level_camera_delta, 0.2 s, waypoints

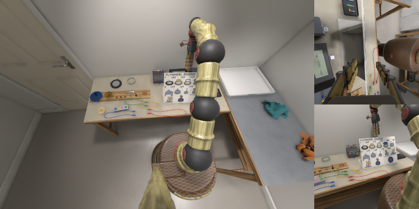R 260 622 652, 2 87 -49, 2 -49 -87, 57. Base. Camera 926, 0 89 45, 100 0 0

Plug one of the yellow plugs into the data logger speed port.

R503541487500500500460 B501500500
